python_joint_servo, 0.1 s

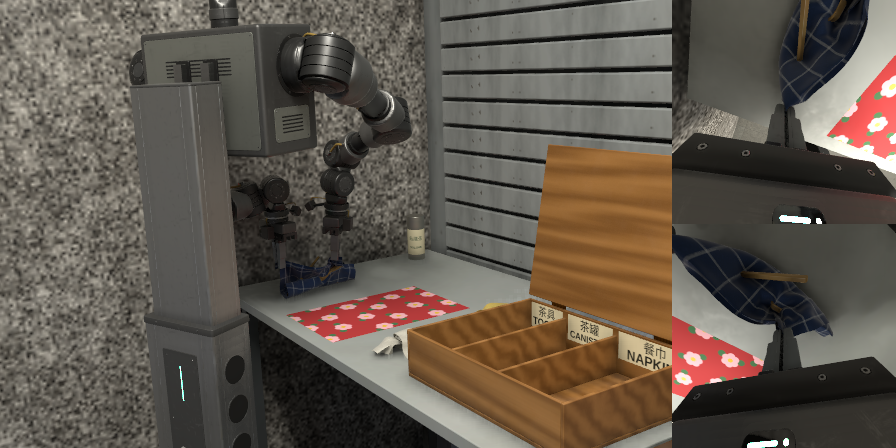R joints 68 -6 -109 66 -62 -11 53, 460 37 98, -3 8 -100, 94 33 0, 2. L joints -9 -8 -9 112 -34 -107 27, 330 130 96, 0 0 -100, -23 -97 0, 2. Torso joints 944. Base. Camera -1255 -1229 639, 79 58 -21, 58 -81 -6
right.servo_j([1.185, -0.102, -1.903, 1.160, -1.079, -0.187, 0.918])
right.gripper.move(0.002)
left.servo_j([-0.158, -0.142, -0.149, 1.957, -0.590, -1.864, 0.464])
left.gripper.move(0.002)
torso.move(0.944)
base.move(0.000, 0.000, 0.000)

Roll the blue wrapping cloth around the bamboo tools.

right.servo_j([1.192, -0.108, -1.901, 1.141, -1.083, -0.175, 0.908])
right.gripper.move(0.000)
left.servo_j([-0.159, -0.147, -0.142, 1.967, -0.588, -1.873, 0.454])
left.gripper.move(0.000)
